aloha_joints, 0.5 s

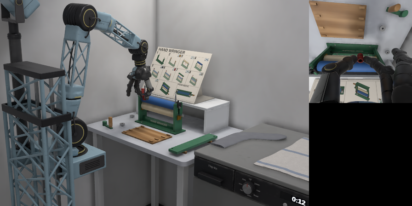R joints 13 5 23 113 -3 52 -78, 618 85 194, 18 3 -98, 1 100 3, 15, tips 0 -21 176, 30 97 176, 0 17 178, -30 94 176. Torso joints 288. Camera -938 -1503 754, 69 67 -26, 70 -72 0
[0.233, 0.091, 0.407, 1.969, -0.047, 0.904, -1.366, 0.10, 0.000, -0.021, 0.176, 0.030, 0.097, 0.176, 0.000, 0.017, 0.178, -0.030, 0.094, 0.176, 0.288]

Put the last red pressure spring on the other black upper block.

[0.367, 0.119, 0.303, 1.784, 0.001, 1.067, -1.629, 0.00, 0.000, -0.014, 0.173, 0.030, 0.095, 0.176, 0.000, 0.007, 0.174, -0.030, 0.094, 0.177, 0.288]
